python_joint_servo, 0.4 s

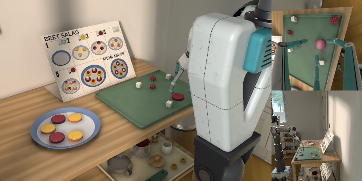R joints 24 75 -37 114 -129 72 61, 479 -403 67, 37 -16 -91, -84 37 -40, 77, tips 0 -45 199, 39 23 199, -39 23 199. Torso joints 472. Base. Camera -251 497 686, 65 -58 -49, -65 -76 2
arm.servo_j([0.420, 1.305, -0.650, 1.997, -2.252, 1.262, 1.069])
arm.gripper.move(0.077)
arm.move_thumb(0.000, -0.045, 0.199)
arm.move_index(0.039, 0.023, 0.199)
arm.move_middle(-0.039, 0.023, 0.199)
torso.move(0.472)
base.move(0.000, 0.000, 0.000)

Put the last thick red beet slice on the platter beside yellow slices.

arm.servo_j([0.412, 1.276, -0.662, 1.951, -2.276, 1.237, 1.050])
arm.gripper.move(0.078)
arm.move_middle(-0.038, 0.023, 0.199)
